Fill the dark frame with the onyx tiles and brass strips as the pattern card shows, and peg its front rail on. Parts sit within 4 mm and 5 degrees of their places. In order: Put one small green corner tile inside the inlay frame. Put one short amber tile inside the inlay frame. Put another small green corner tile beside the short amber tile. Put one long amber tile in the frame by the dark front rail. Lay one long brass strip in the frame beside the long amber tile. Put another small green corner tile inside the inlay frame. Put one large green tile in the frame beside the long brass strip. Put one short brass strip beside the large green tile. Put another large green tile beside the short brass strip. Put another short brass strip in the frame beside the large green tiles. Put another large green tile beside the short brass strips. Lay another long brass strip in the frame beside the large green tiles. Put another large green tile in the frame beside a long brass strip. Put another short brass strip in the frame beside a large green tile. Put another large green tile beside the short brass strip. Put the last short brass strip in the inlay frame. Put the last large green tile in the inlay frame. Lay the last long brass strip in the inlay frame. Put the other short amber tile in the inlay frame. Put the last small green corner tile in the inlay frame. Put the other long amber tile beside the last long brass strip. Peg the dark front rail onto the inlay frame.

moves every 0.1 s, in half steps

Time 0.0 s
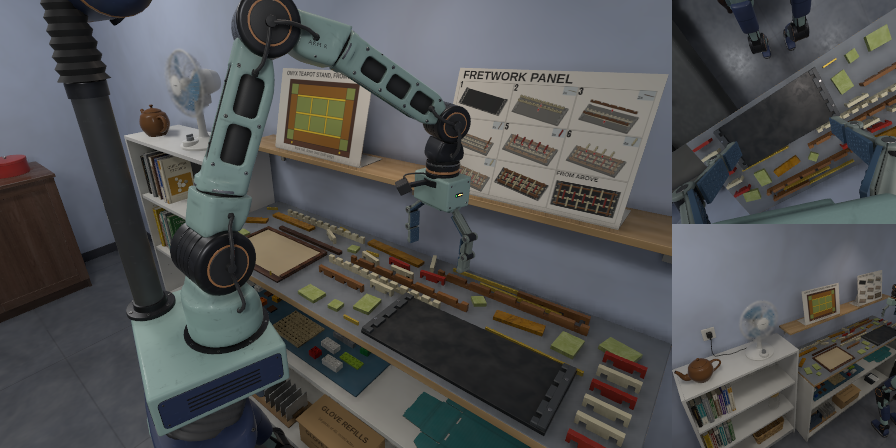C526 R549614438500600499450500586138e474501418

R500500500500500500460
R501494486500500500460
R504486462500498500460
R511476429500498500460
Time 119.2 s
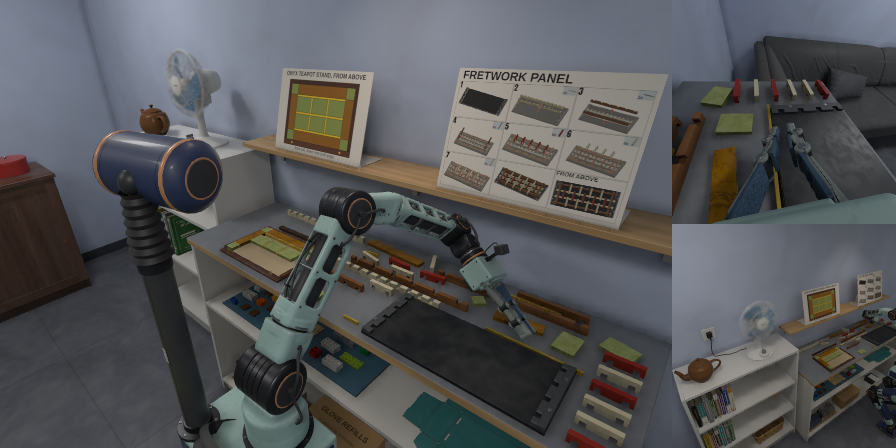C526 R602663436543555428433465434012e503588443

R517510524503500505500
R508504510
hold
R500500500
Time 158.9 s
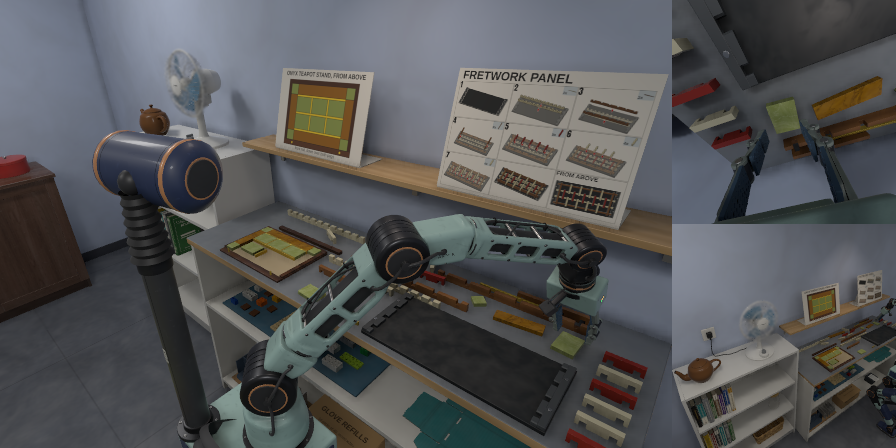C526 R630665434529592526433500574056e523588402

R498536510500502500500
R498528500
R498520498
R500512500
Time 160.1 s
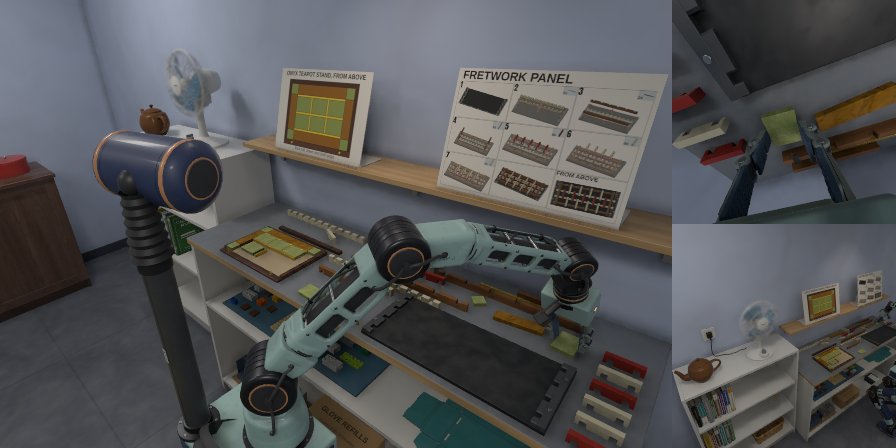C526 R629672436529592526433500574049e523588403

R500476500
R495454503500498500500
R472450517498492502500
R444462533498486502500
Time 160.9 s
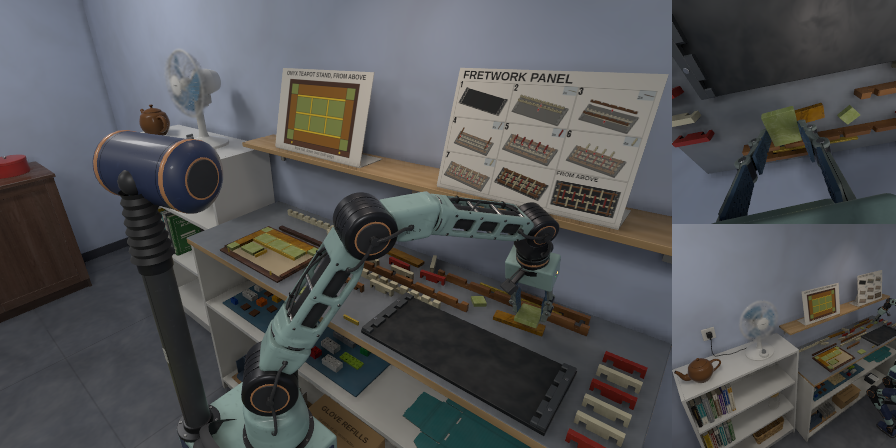C526 R607658449523594527421502561049e507577405

R397498560495474505500
R397498560495474505500
R397498560495474503500
R395498560495472503500
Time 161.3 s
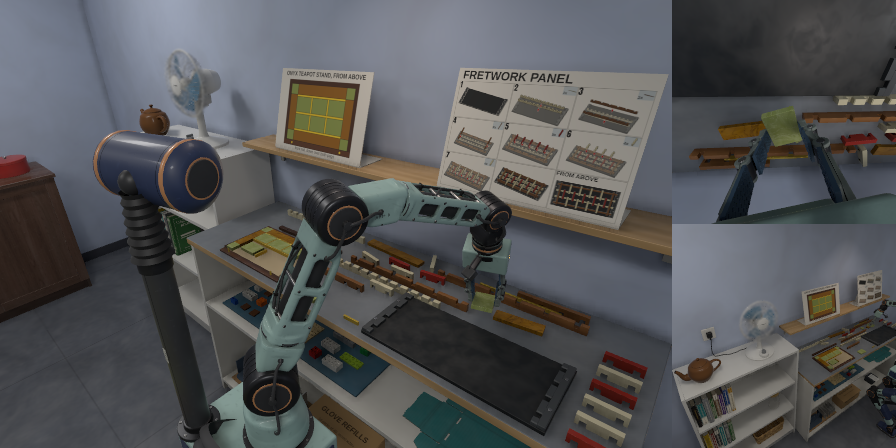C526 R584658463515595527410502544049e495571407

R397498560495474505500
R397500562495474505500
R399500561497474504500
R399498561499472504500
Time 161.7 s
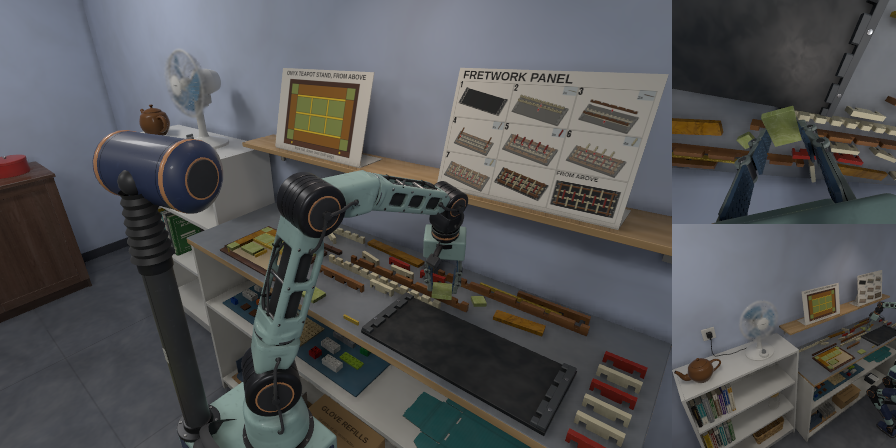C526 R562658477508596526403501525049e486568408

R399498561499474504500
R399498561497474504500
R397498562499472504500
R397500562499472506500
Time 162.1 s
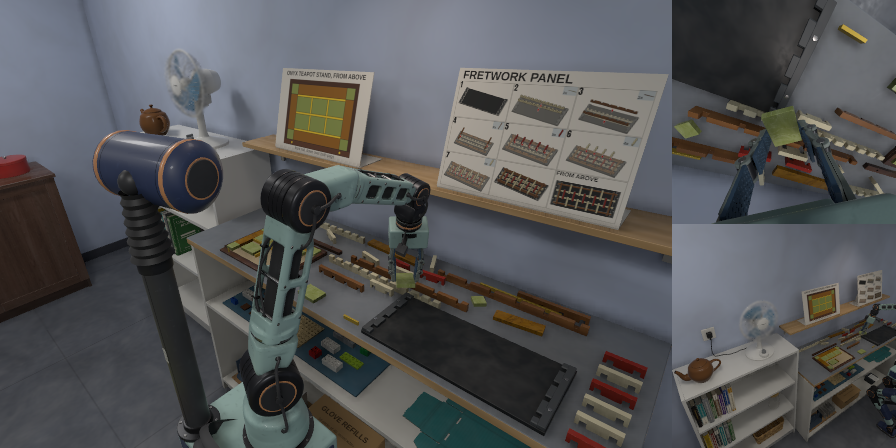C526 R542657489501597526400499507049e480567410

R400498559499474504500
R397498560501474504500
R394500559504474503500
R394502559504474503500
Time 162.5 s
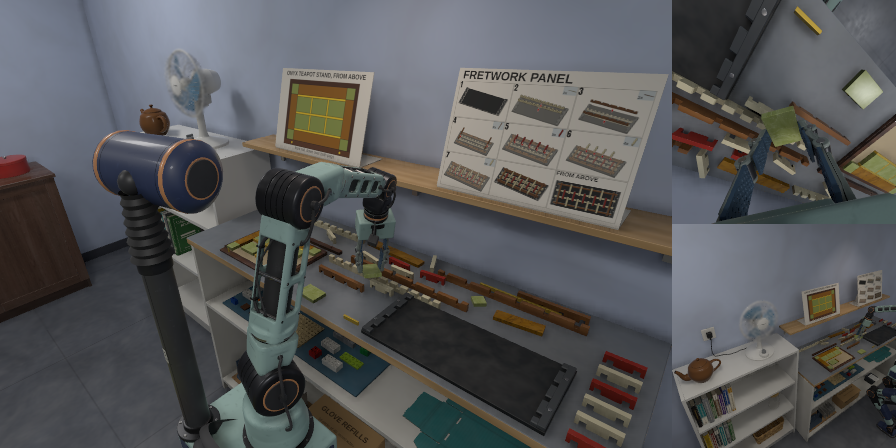C526 R516657505493596525401497484049e478567412

R394500557504474503500
R394500557505474503500
R396500556505474503500
R394502557505474503500
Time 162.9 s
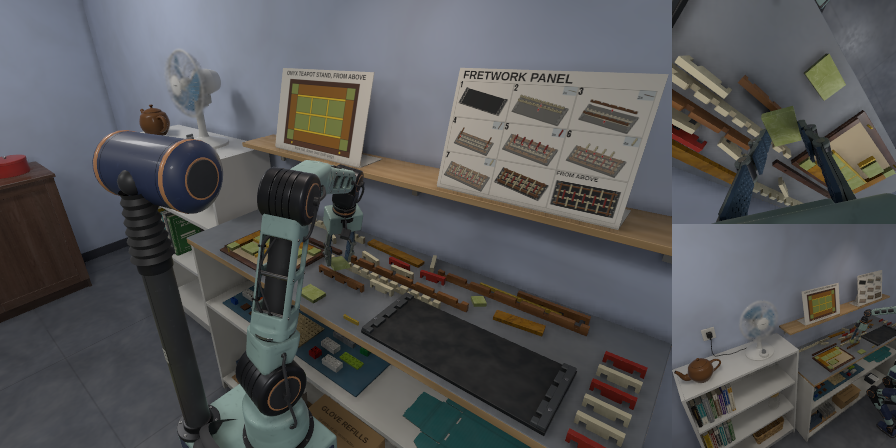C526 R493657517486596526406496465049e478568417

R392502559506474501500
R392502559508474502500e513512535
R394500555508476502500
R394502557507474504500
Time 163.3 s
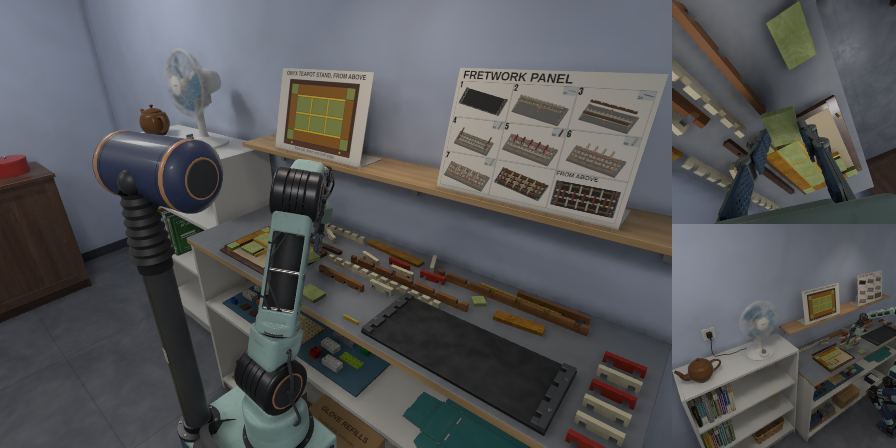C526 R470658530481594527415497448049e480570425

R392504557507474504500
R396510558508476502500
R405514552508478502500
R419520544505482503500
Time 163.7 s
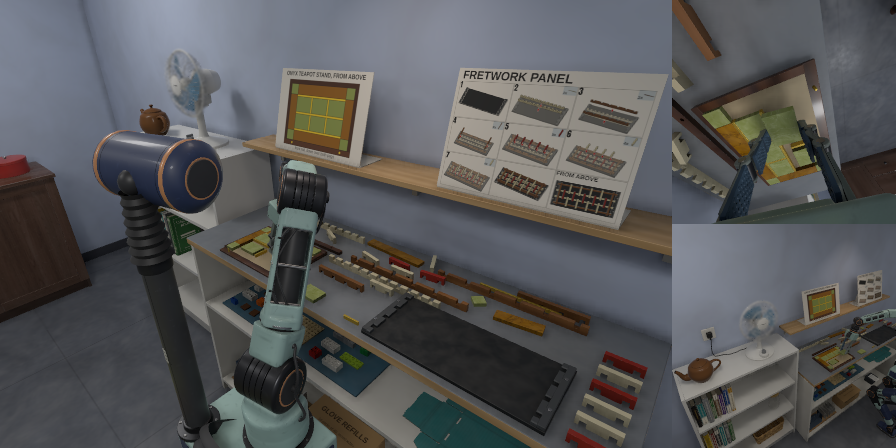C526 R447660543474593526426499433049e480576439

R442520533505486503500
R461516522504490501500
R482506508
R495502503
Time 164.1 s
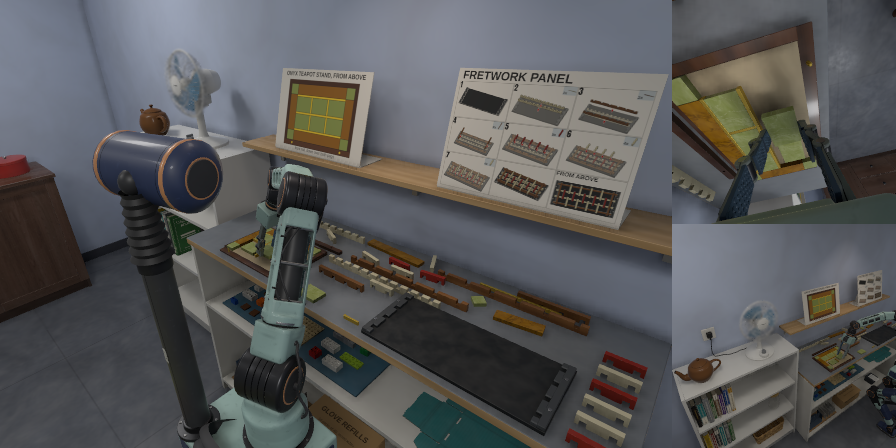C526 R437664548472592526431500427049e479580446

hold
hold
R500510498
R500520498502500502500
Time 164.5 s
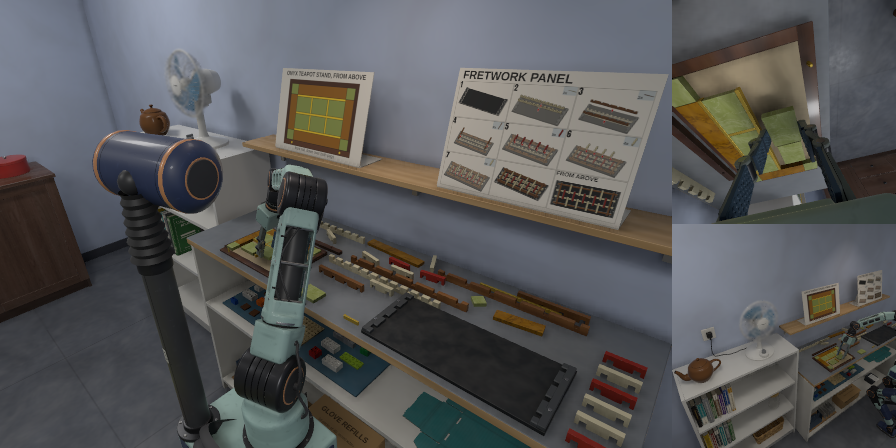C526 R437666548472592527431500427049e479580446

R500522500
R500516502500500500500
R492510507
R487502512
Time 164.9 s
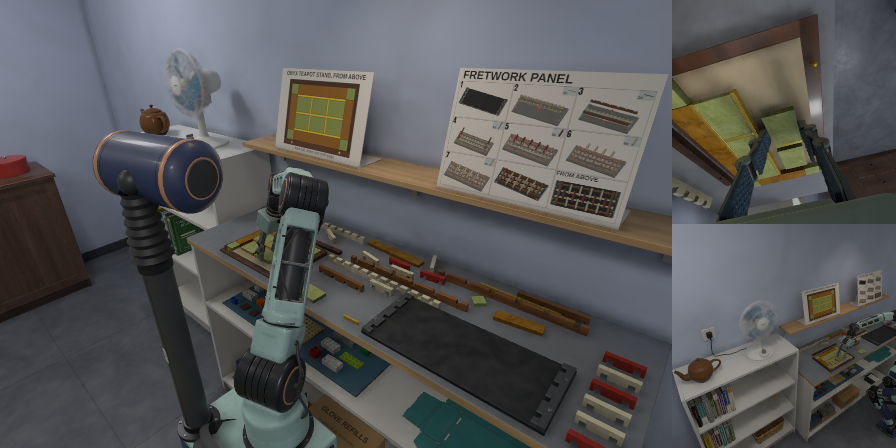C526 R436669549471592527431500427049e480581447

R483500515
R485500515
R485500515
R485498515
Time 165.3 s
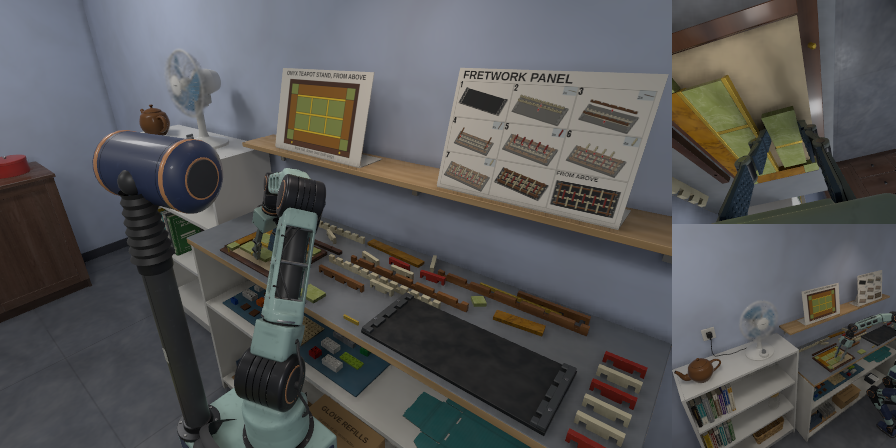C526 R433669552471592527431500427049e478583451

R487498512
R492500507
R497502504
hold
R500502498
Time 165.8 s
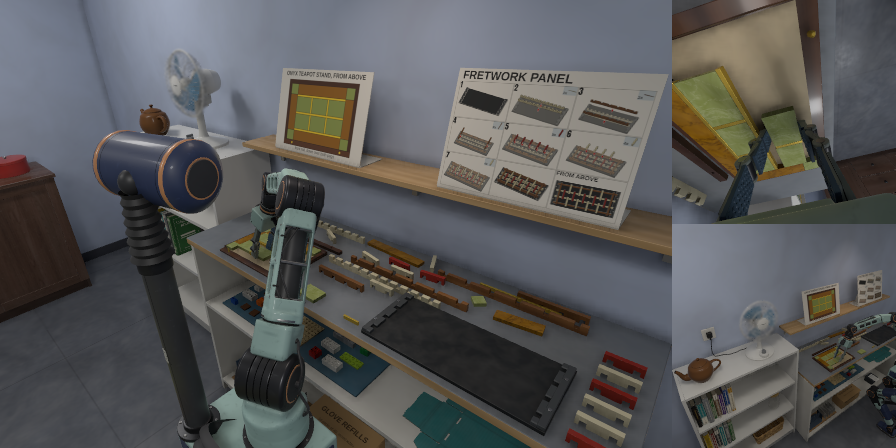C526 R431669554471592527431500427049e477584453

hold
hold
R500504500500500500510
R500504500500500500507
hold
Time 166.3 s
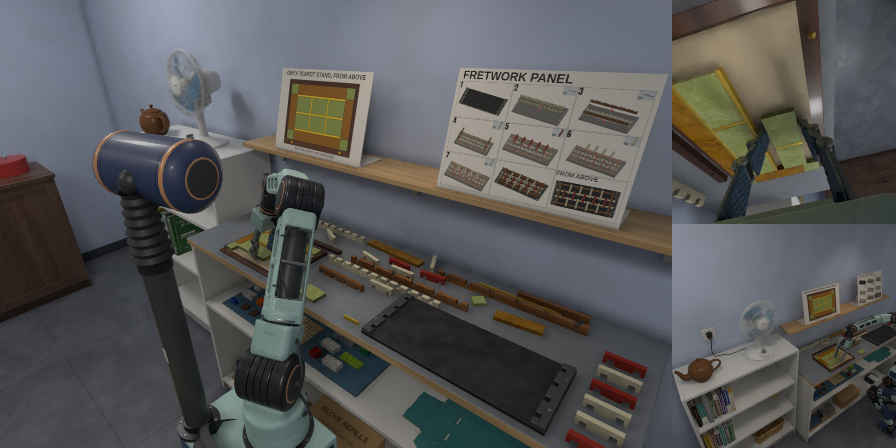C526 R431670554471592527431500427056e477584453

hold
R500490500
R500474500
R510464490496506501500
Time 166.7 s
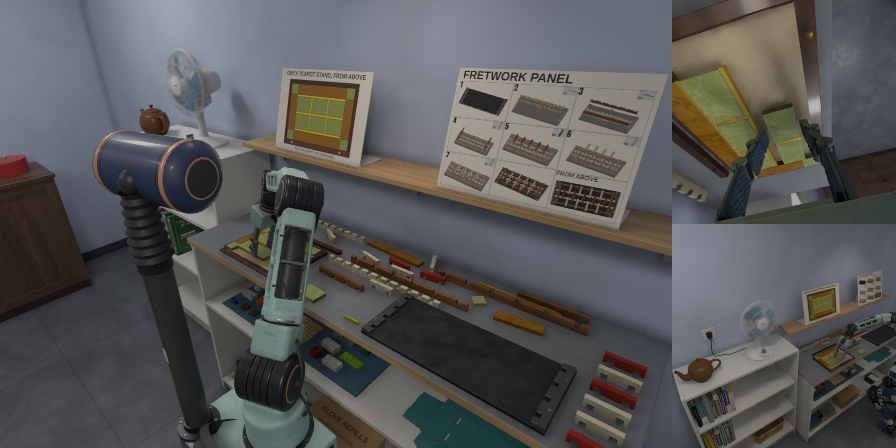C526 R432666553471592527431500428056e477583452

R527462469489514504500
R546464448480524506500
R560472431474532509500
R565482422472536508500
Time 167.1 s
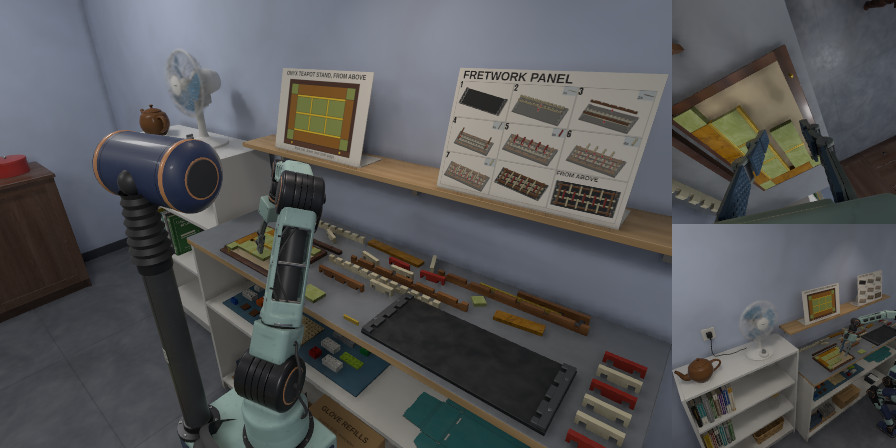C526 R442659541471594519418486444056e479578444

R568490418470536508500
R571496417468538508500
R570500419466538505500
R571498417467538503500
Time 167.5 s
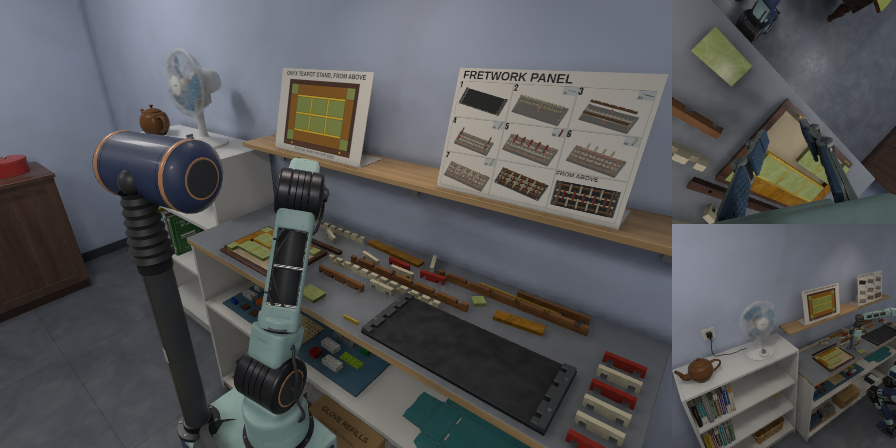C526 R455658525469595507408473471056e480573433

R570500421467536501500
R573500417465538501500
R570500419465538499500
R571500417468538497500
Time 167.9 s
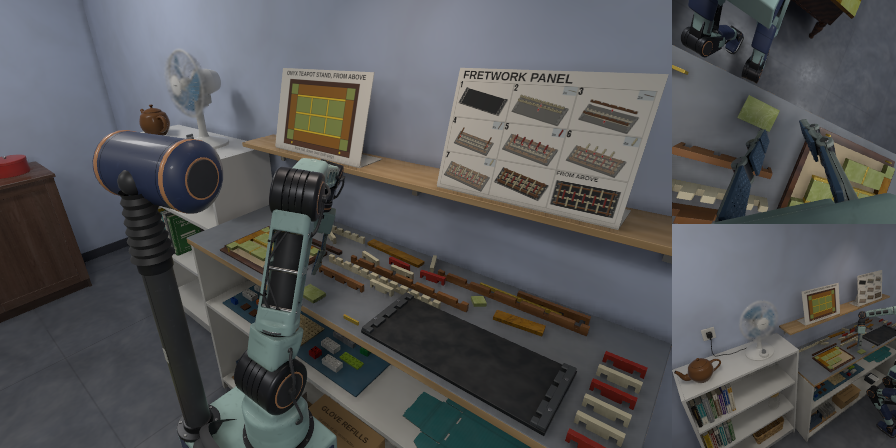C526 R471657507468595493405469505056e480571426

R570504419468538497500
R570504419466538495500
R570504419467536493500
R570504421467534491500
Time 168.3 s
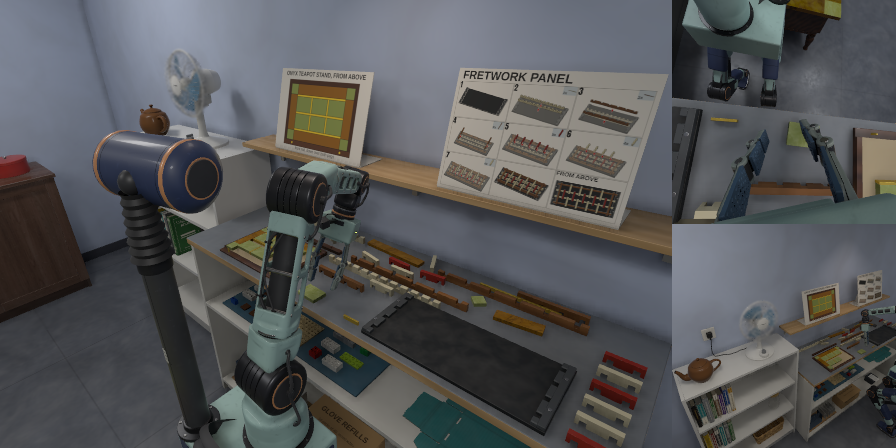C526 R488658487467592479412478542056e480569422

R570508419465536491500
R565514424469534491500
R557522432473528492500
R546524446479520494500
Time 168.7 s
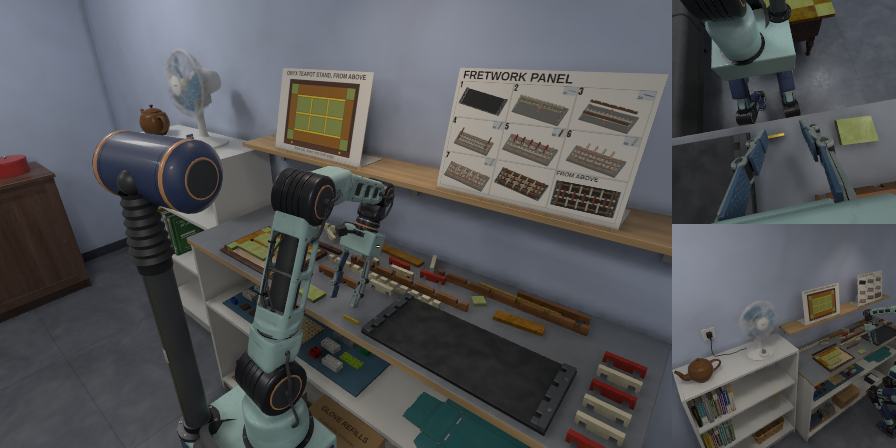C526 R501662471466588467424494565056e483570421

R532520464485514495500
R519514477491508496500
hold
R502502498498500500500
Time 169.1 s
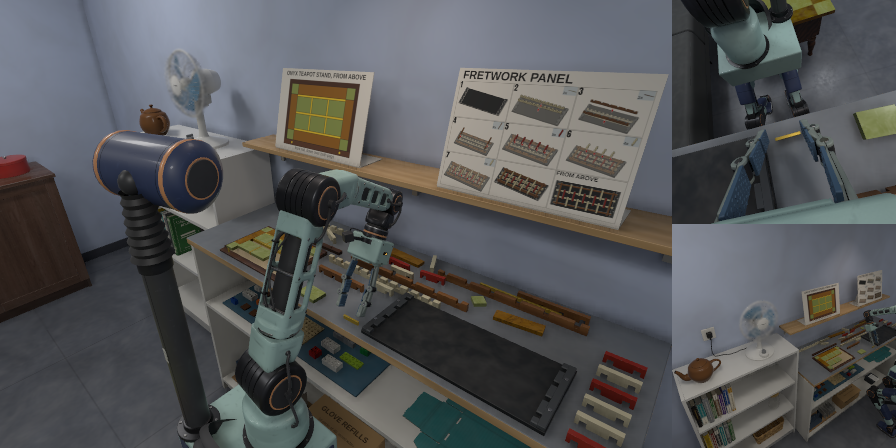C526 R504664467465587464427499569056e485570421

hold
hold
R498514502
R497528504
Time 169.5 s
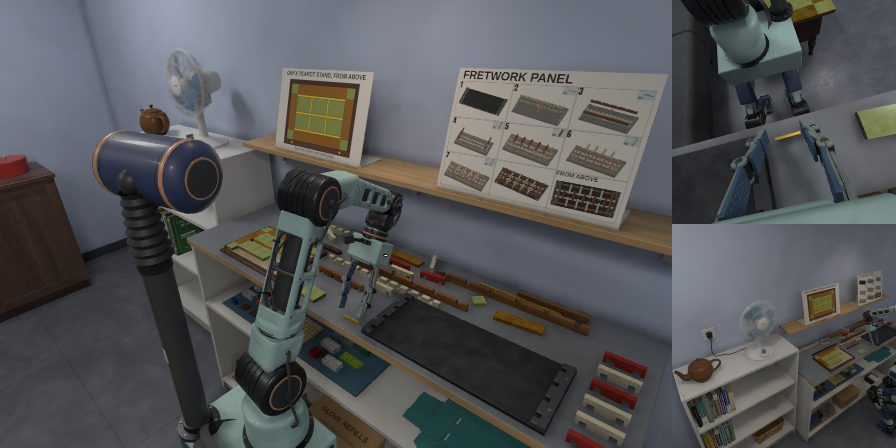C526 R504666467465586464427500569056e486571422

R497532504
R500528502
R500520500
R500512500
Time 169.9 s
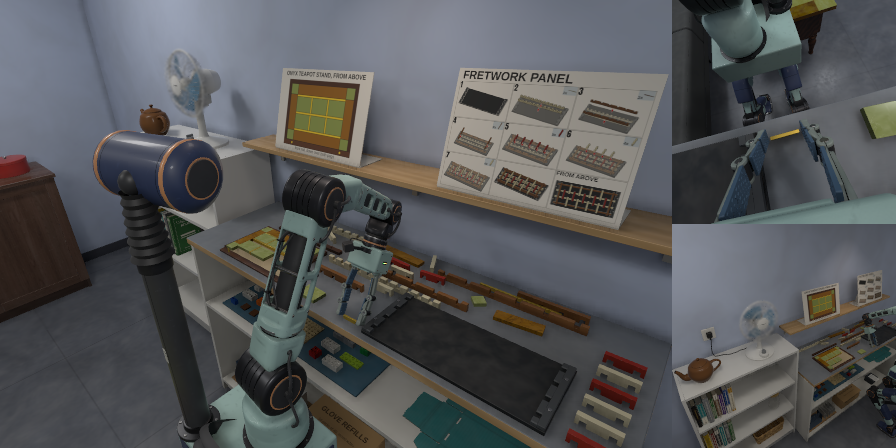C526 R504672467465586464427500569056e487572424

hold
hold
R500500500500500500482
hold
hold
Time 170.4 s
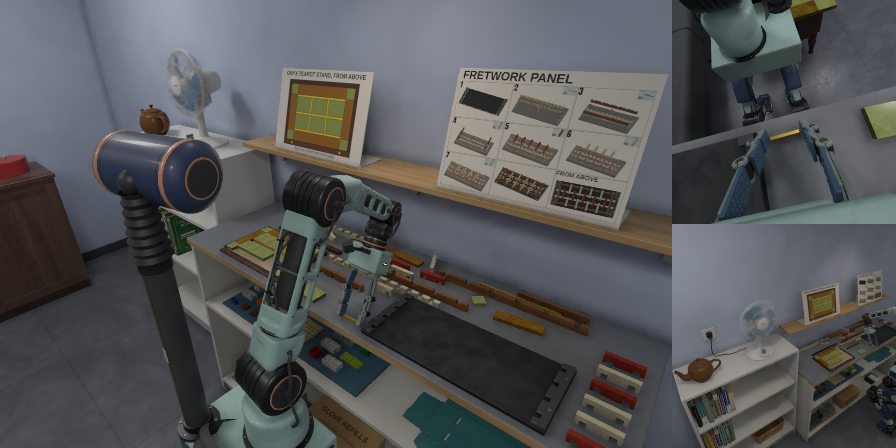C526 R504672467465586464427500569050e488572424

hold
hold
hold
hold
hold
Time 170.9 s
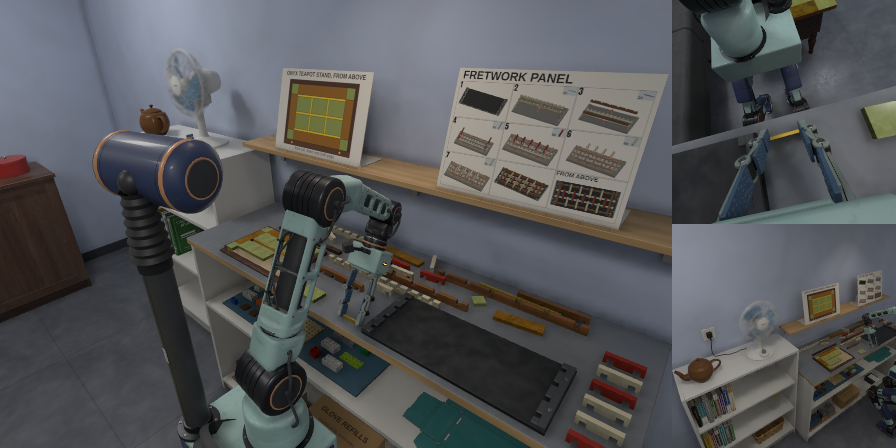C526 R504672467465586464427500569049e488572424

R500486500
R500472500
R500462500
R499462504500502498500
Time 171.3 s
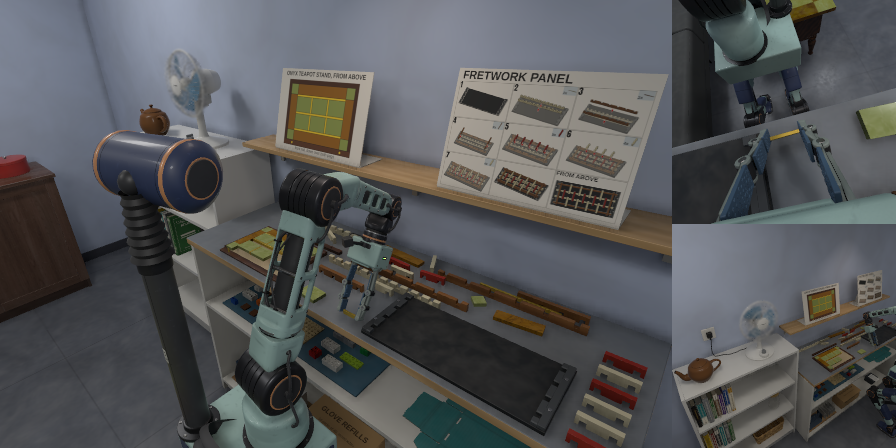C526 R504667467465587464427500569049e486571422

R488462520501510496500
R473466539501520494500
R455476558504530493500
R445486568506538491500
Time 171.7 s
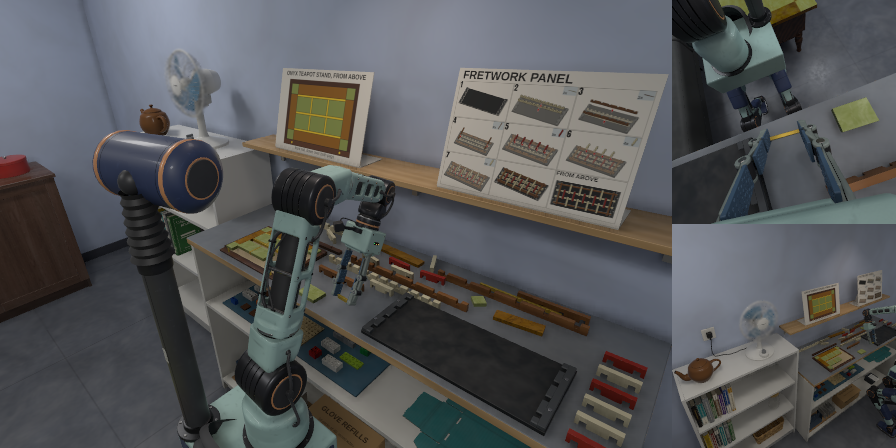C526 R500660473465588468435502576049e483570422

R440492571506542491500
R438496573506544491500
R440500573506544493500
R440500573505544495500
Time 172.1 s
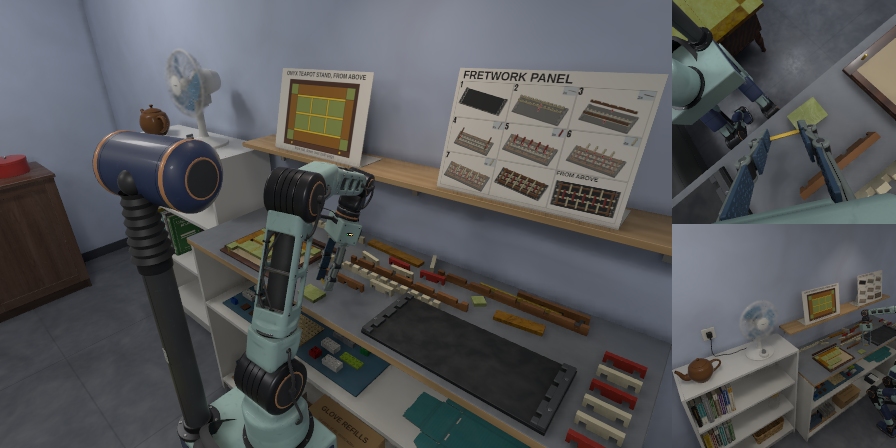C526 R485658491464592484467503594049e479569423

R440500571505544497500
R438500573507544497500
R438502573506544499500
R440500571506544501500
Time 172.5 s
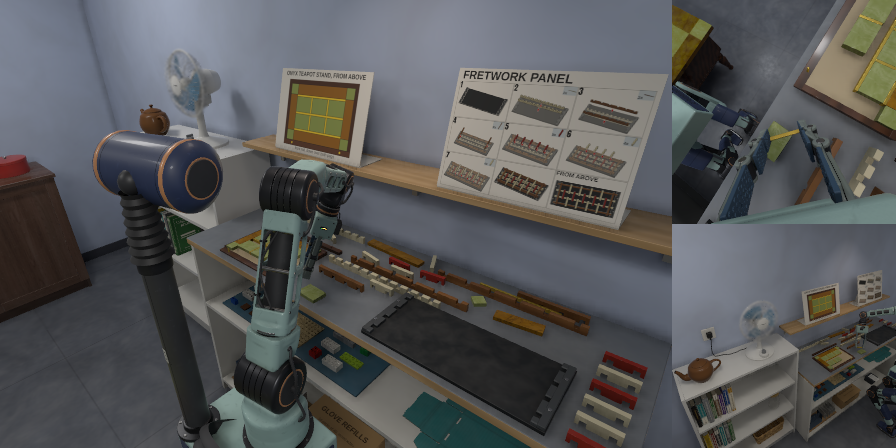C526 R472659507463593499499501600049e476569425

R440500573505544503500
R437500575505544505500
R437500575505544507500
R438500573507544508500
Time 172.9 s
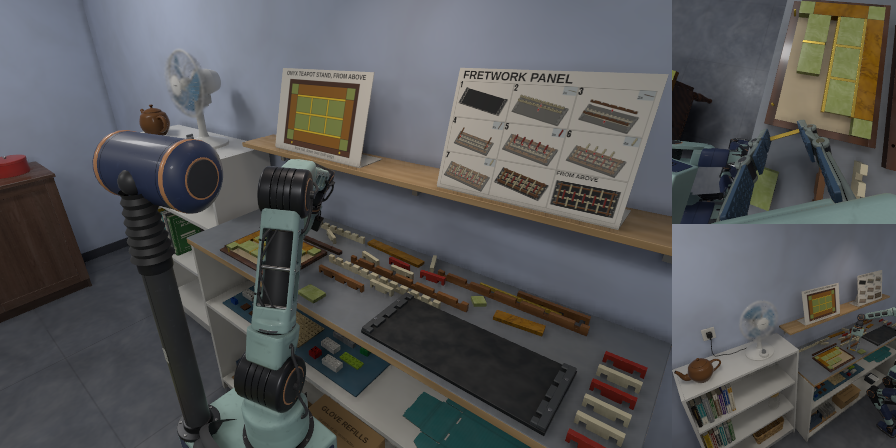C526 R458659524463592513532500595049e474571429

R440504571506544509500
R440510571506542509500
R450518563506536509500
R456522552506530509500
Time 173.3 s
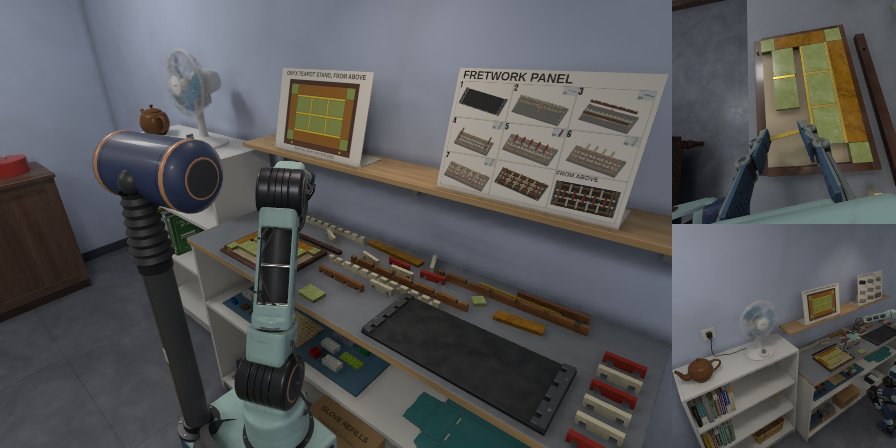C526 R445661539463589527559500580049e471572435

R472520537505520507500
R481514525503514505500
R491508512502508502500
hold
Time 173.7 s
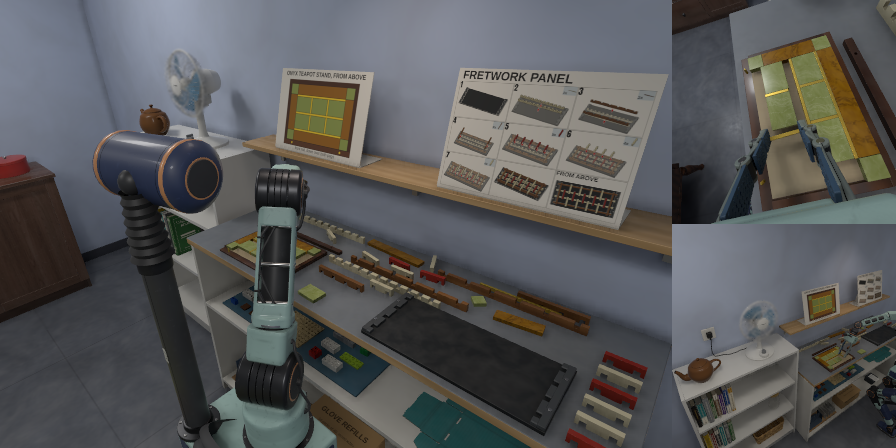C526 R440664545463587533568501573049e470574437

hold
hold
hold
hold
R500512500
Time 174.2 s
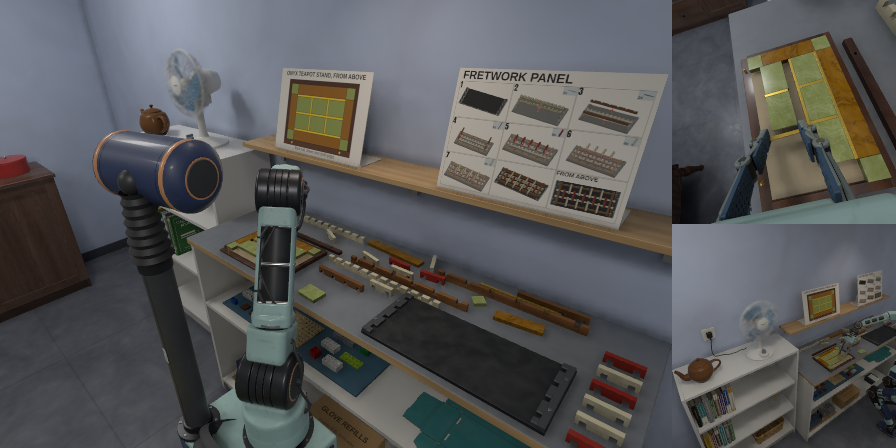C526 R440664545463587534568501573049e470574437

R500524500
R500524500502500500500
R500516500
R500510500
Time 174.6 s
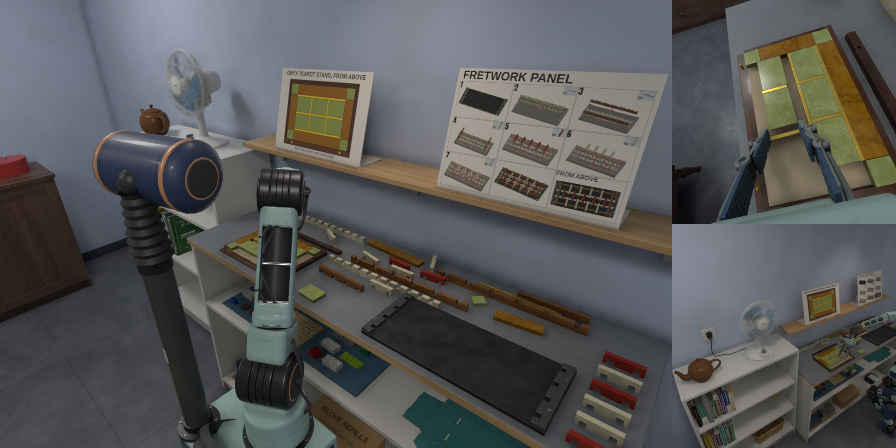C526 R440669545463586534568500573049e470574439

R500508500
hold
hold
hold
R500500500500500500510
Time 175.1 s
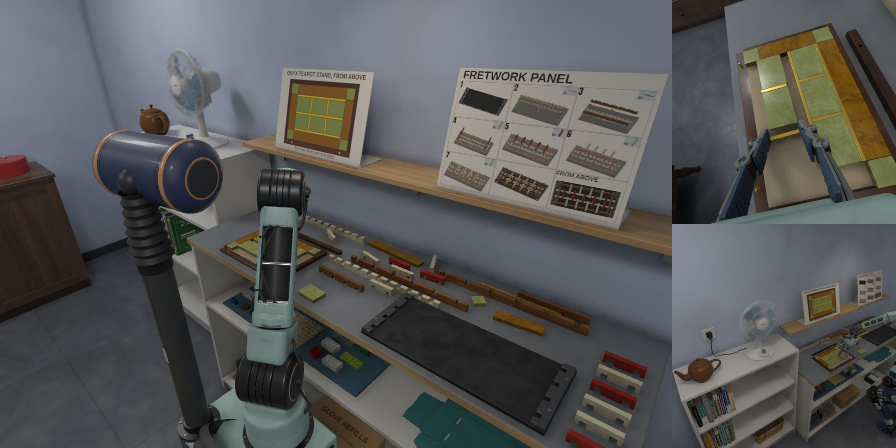C526 R440670545463586534568500573049e470574439

R500500500500500500507
hold
hold
R500492500
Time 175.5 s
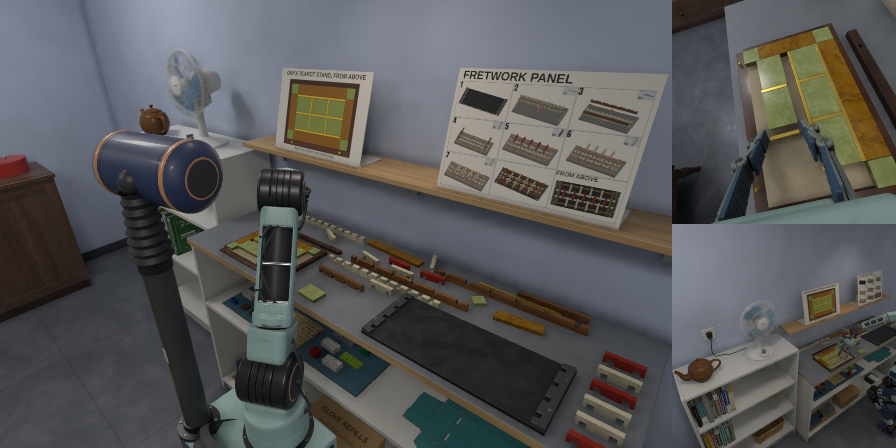C526 R440670545463586534568500573056e470574439

R500476500
R511464486497500495500
R530460463492502490500
R545468440484502487500
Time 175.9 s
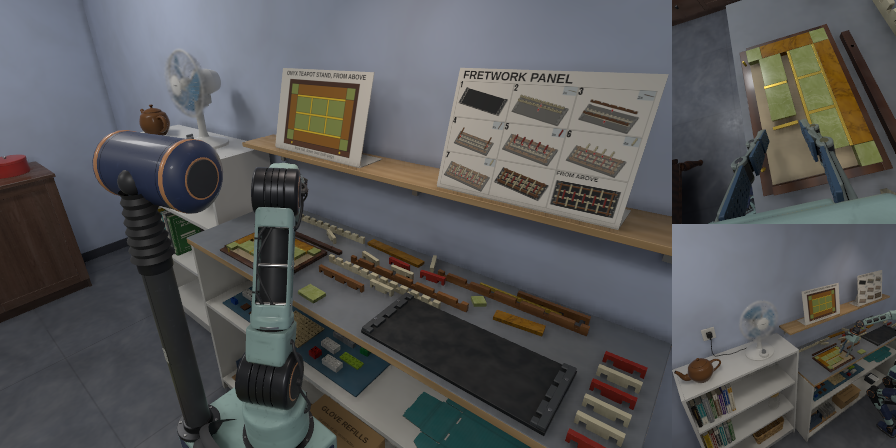C526 R445662539468589531569500573056e469572434

R561478423479502481500
R569490414478502479500
R572496411478504479500
R573502407476504477500
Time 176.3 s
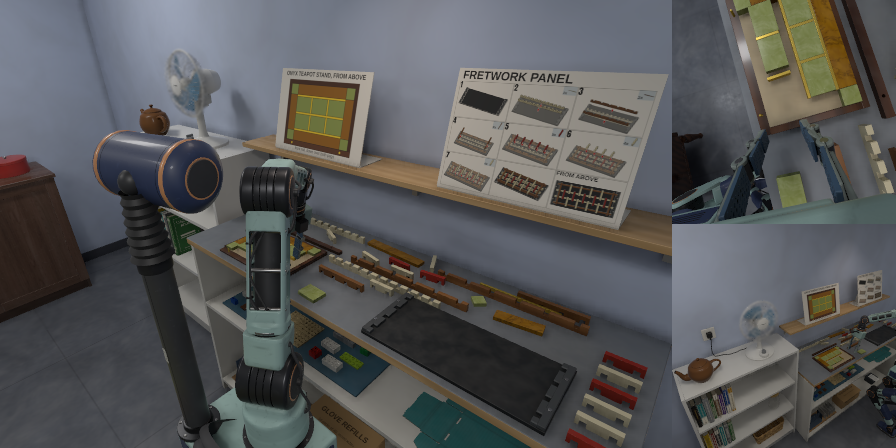C526 R459660521482597517571501571056e467568424

R573504407476502477500
R568510412478502479500
R562520419481504482500
R546524436486502487500
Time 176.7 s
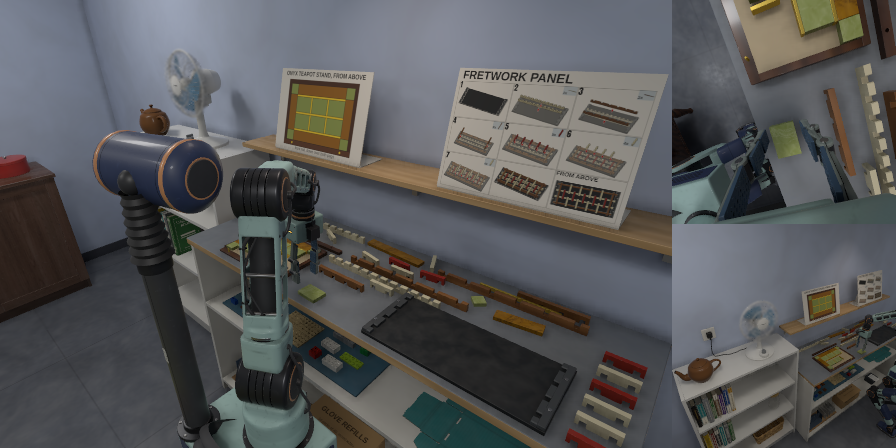C526 R473662502496600503572500569056e465566416

R532520454490502490500
R518512473
R506506489496500497500
hold
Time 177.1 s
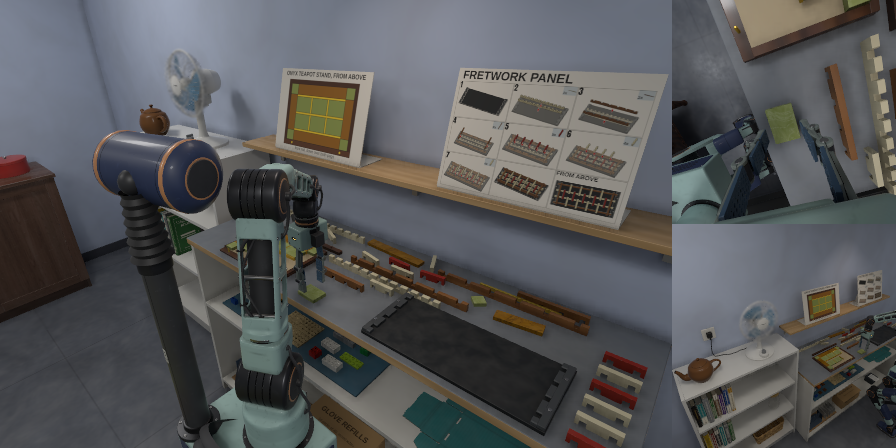C526 R476664497499600500573500569056e465565413

hold
hold
R497516504
R495530505500498500500
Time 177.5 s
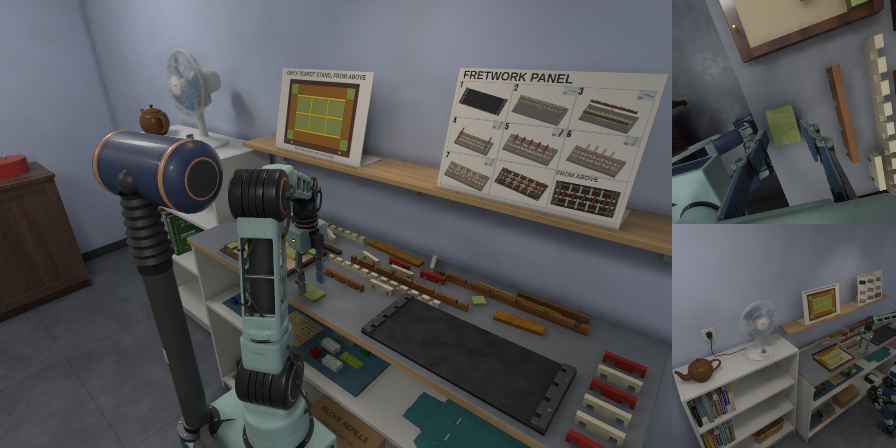C526 R476667498500600500572500569056e465566414

R495532503
R498526502
R500520500
R502512500
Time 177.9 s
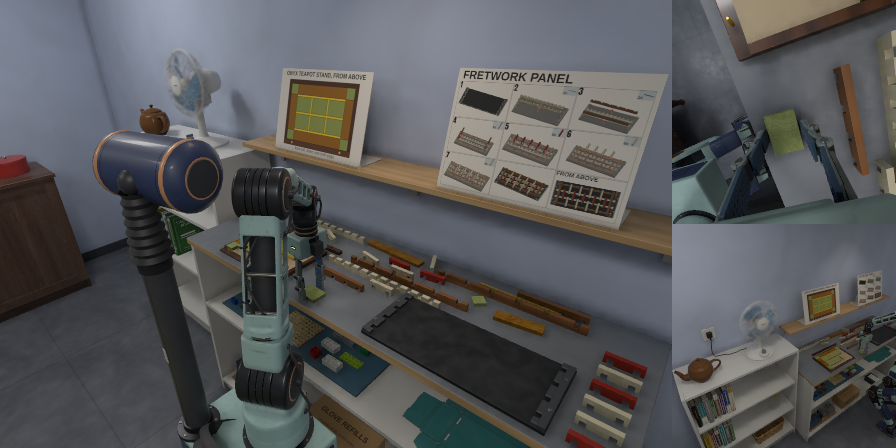C526 R475672498500600500572501570056e466566417

R502506500
R500502500
hold
R500498500500500498482
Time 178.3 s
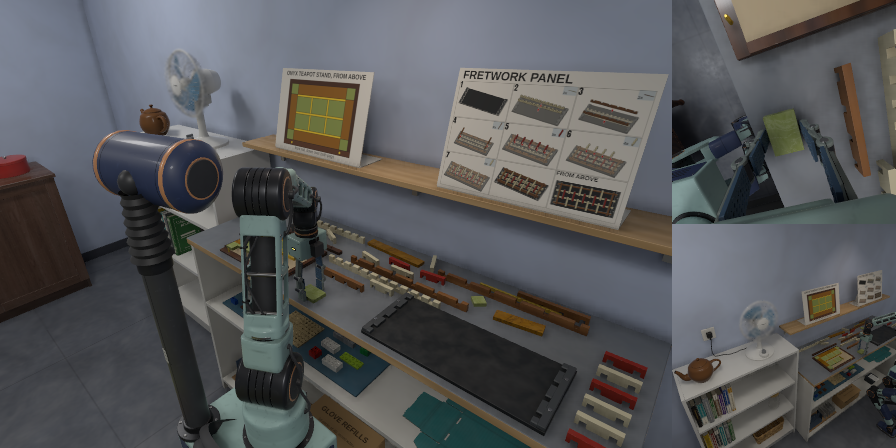C526 R475673498500600500572500570056e466566417

hold
R500500500500500500500
hold
hold
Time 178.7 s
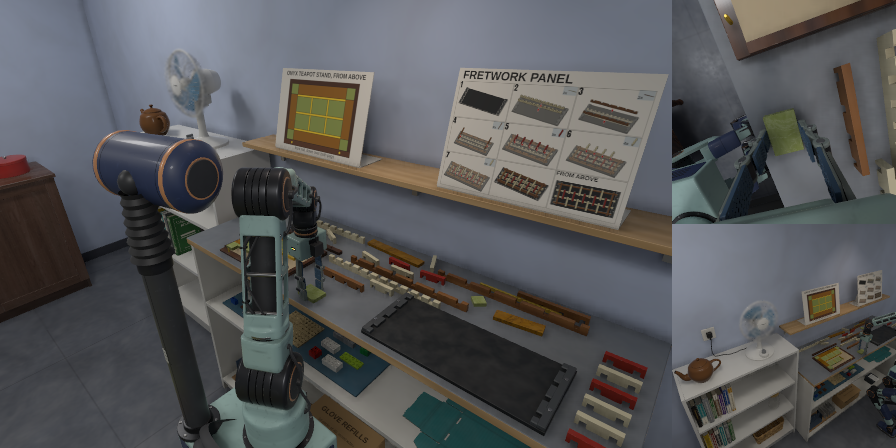C526 R475673498500600500572500570049e466566417

hold
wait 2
R500478500
R497454504
R480452526
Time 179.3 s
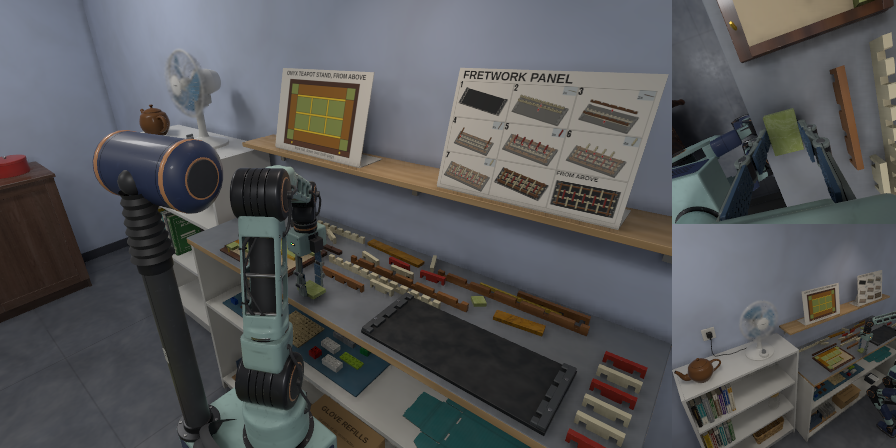C526 R475668498500600500572500569049e465566415

R462462555500498500500
R444470580498496500500
R434474592500496500500
R428488601
